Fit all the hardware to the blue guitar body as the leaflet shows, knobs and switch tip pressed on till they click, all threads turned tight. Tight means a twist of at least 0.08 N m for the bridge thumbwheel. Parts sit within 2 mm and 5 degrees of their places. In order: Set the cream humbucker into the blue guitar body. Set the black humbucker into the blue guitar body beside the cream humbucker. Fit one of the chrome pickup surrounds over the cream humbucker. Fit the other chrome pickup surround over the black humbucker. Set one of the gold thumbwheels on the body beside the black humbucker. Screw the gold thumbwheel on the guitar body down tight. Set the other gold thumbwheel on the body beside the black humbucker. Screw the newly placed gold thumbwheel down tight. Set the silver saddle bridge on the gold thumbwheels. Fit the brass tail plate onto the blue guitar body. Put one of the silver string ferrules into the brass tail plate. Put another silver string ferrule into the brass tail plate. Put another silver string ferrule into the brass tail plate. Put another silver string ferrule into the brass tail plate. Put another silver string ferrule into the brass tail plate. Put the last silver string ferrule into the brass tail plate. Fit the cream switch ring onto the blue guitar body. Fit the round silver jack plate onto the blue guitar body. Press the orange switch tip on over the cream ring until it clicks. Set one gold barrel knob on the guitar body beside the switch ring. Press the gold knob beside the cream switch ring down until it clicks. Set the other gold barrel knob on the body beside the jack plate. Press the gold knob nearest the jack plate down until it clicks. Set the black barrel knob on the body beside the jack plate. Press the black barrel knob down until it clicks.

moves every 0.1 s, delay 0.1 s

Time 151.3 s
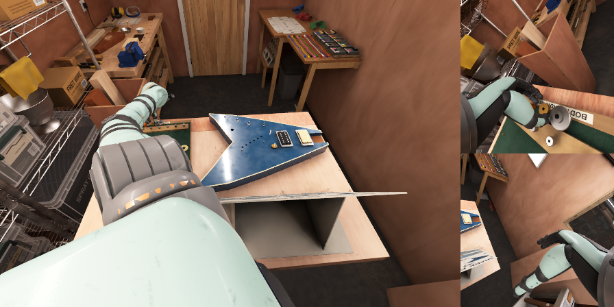C549 R569509281500600500587500550081t513490603i518589604m503590605e570479198 L408646423500600500588500453030t513482604i520439605m505440605e431584339 E560549

L501499499
hold
hold
Lt500496500i500505500m500505500
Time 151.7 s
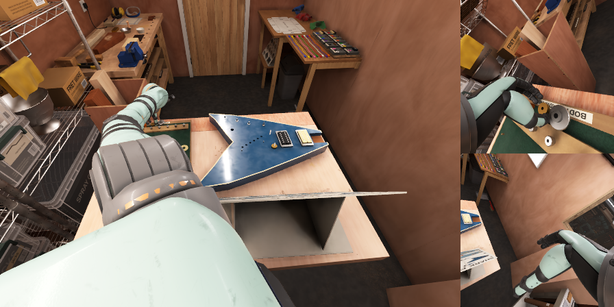C549 R569509281500600500587500550081t513490603i518589604m503590605e570479198 L408646423500600500588500453030t513482604i520439605m505440605e431584339 E560549

hold
Lt500496500
Lt500496500i500506500m500505500
Lt500496500m500505500
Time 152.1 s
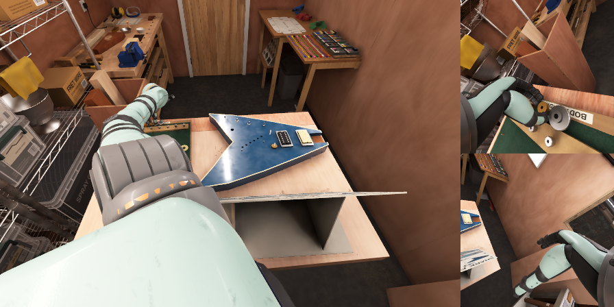C549 R569509281500600500587500550081t513490603i518589604m503590605e570479198 L408646423500600500588500453022t513478604i520442606m505445605e431584339 E560549

Lt500496500i500507499m500505500
Lt500499500i500508499m500501500
Lt500501500i500507500
Lt500499500i499500500m500502500
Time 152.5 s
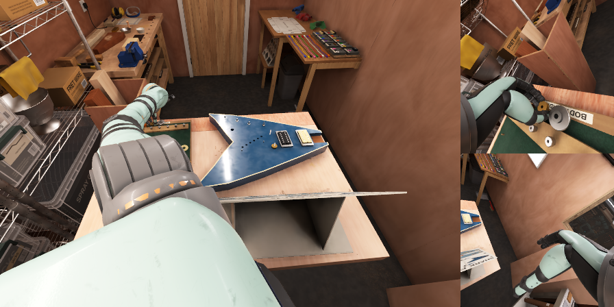C549 R569509281500600500587500550081t513490603i518589604m503590605e570479198 L408646423500600500588500453017t513477605i521447606m505447605e431584339 E560549

Lt501492498i499502499m500504499
Lt501486497i499504498m500506498
Lt501485496i499506498m500506497
Lt501487496i499507498m500507497
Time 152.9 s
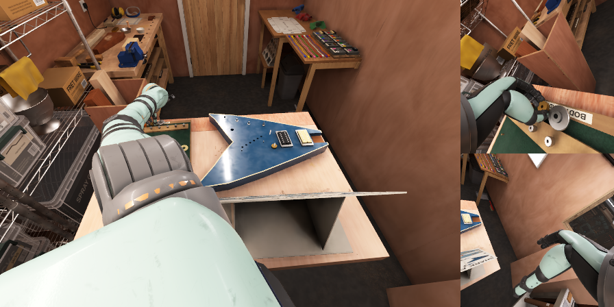C549 R569509281500600500587500550081t513490603i518589604m503590605e570479198 L408646423500600500588500453015t513475604i520447605m505448605e431584339 E560549

Lt501487496i499508498m499508497
L500498498
L500496498
L500493498
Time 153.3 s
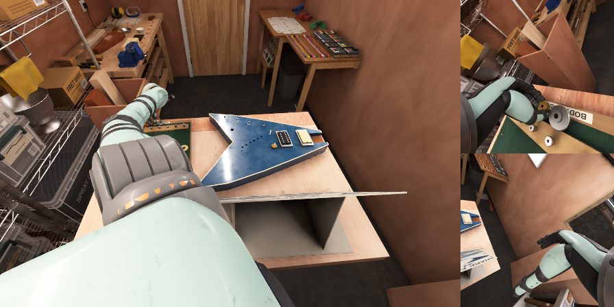C549 R569509281500600500587500550081t513490603i518589604m503590605e570479198 L408646423500600500588500453014t513475604i520447606m505449605e431584339 E560549

L501487499
L501479499
L501471498
L506466497
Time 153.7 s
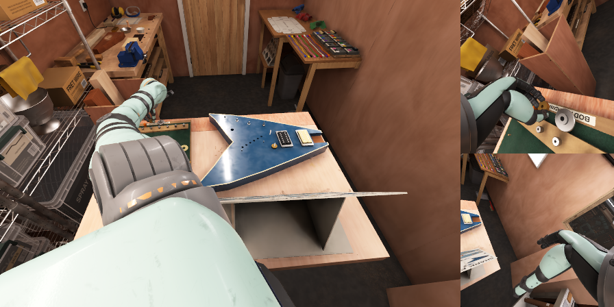C549 R569509281500600500587500550081t513490603i518589604m503590605e570479198 L409638423500600500588500453014t513475604i520447606m505449605e427581337 E560549

L516466495500501500500
L528473493499502500500
L541485491499503500500e499500499
L550494491500503500500e504505501
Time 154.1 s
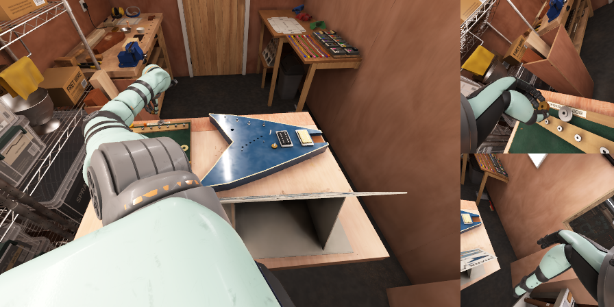C549 R569509281500600500587500550081t513490603i518589604m503590605e570479198 L420627421500600500587500451014t513475604i520447606m505449605e424579336 E560549

L552497490500503500500e508508503
L553498490500503499500
L552498489499503499500
L552498489499504499500
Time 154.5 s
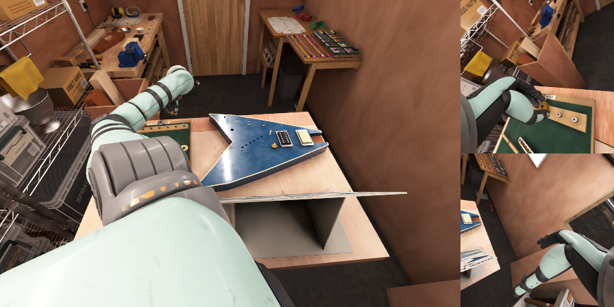C549 R569509281500600500587500550081t513490603i518589604m503590605e570479198 L442627417500600500585500447014t513475604i520447606m505449605e428583337 E560549

L552498489500504499500
L552498489500503500500
L551498490499503500500
L551498490499503499500
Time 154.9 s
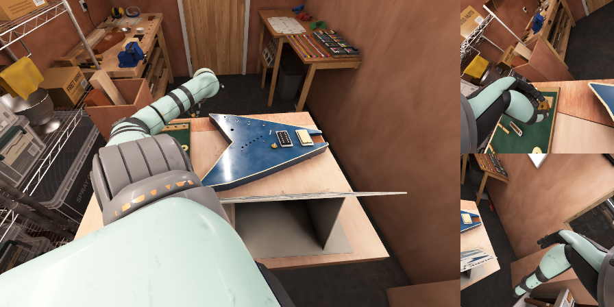C549 R569509281500600500587500550081t513490603i518589604m503590605e570479198 L465627413500600500582500442014t513475604i520447606m505449605e437588341 E560549

L551497489500504499500t500487496m500506497
L551498489500504500500e529508509
L551498489500503500500
L551498489500503499500
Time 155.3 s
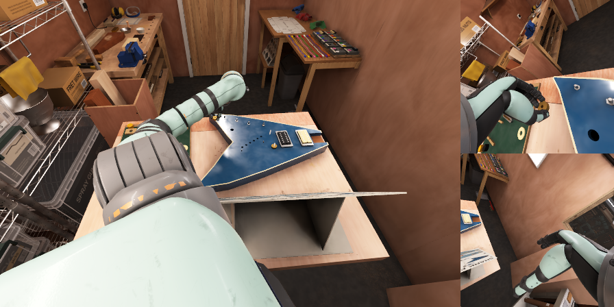C549 R569509281500600500587500550081t513490603i518589604m503590605e570479198 L488627408499600500579500438014t513475604i520447606m505449605e451592344 E560549

L550499489500504499500
L550499489500503499500
L550499489500503499500
L549499489500504500500
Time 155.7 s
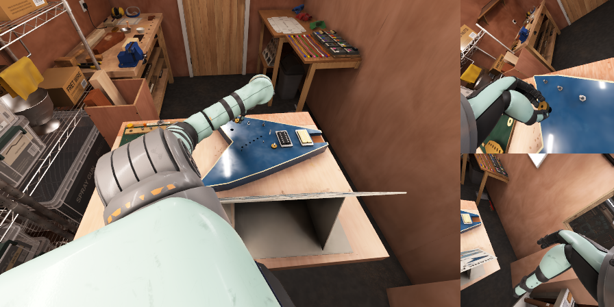C549 R569509281500600500587500550081t513490603i518589604m503590605e569479198 L510627404500600500575500434014t512475604i520448606m505449605e468596346 E560549

L547499489500503500500
L544498490500503499500
L539498491500503499500
L532500492
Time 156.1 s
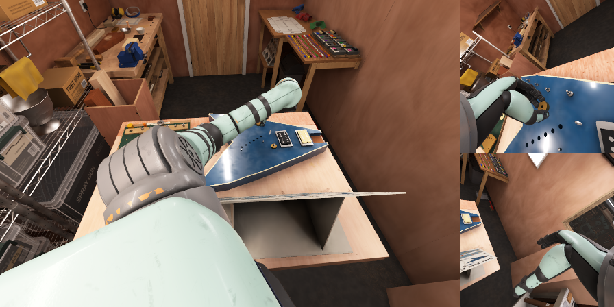C549 R569509281500600500587500550081t513490603i518589604m503590605e569479198 L529627401500600499572500431014t512475604i520448606m505449605e484596345 E560549

L526501493500502500500e519493501
L518502495
L509504497501501499500
L503504498
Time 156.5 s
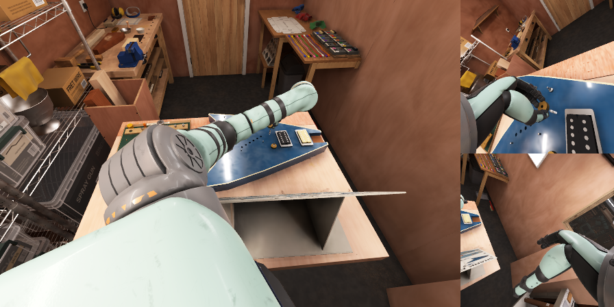C549 R569509281500600500587500550081t513490603i518589604m503590605e569479198 L538629399500600500571500430014t512475604i520448606m505449605e490594346 E560549

hold
hold
L500498498t500489497m500505498
Lt500491498i499506498m501504499
